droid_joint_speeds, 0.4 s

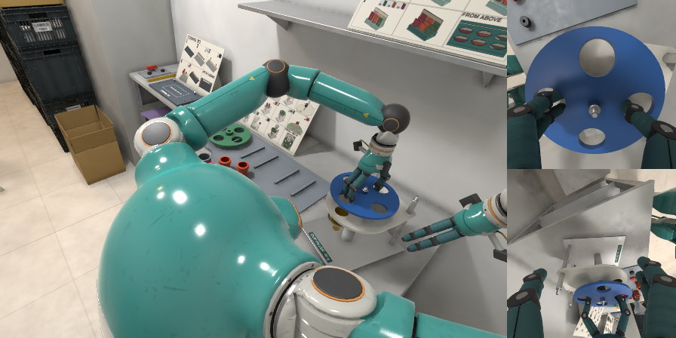R joints 81 90 -62 111 -63 71 58, 427 -256 251, 13 41 -90, -95 32 1, 126, tips 0 -75 146, 12 74 147, -12 74 147. L joints 115 25 -92 74 -66 81 51, 459 -57 213, -1 1 -100, 95 -31 -1, 77, tips 0 49 145, 12 -45 147, -12 -44 146. Torso joints 487. Base. Camera -175 -291 748, 53 58 -62, 76 -64 4

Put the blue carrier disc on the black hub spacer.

[0.00, 0.00, 0.00, 0.00, 0.00, 0.00, 0.00, 0.00, 0.000, 0.000, 0.000, 0.000, 0.000, 0.000, 0.000, 0.000, 0.000, -0.05, -0.02, -0.03, 0.02, -0.04, -0.06, 0.02, 0.51, 0.000, 0.000, 0.000, 0.000, 0.000, 0.000, 0.000, 0.000, 0.000, 0.000, 0.000, 0.000, 0.000]
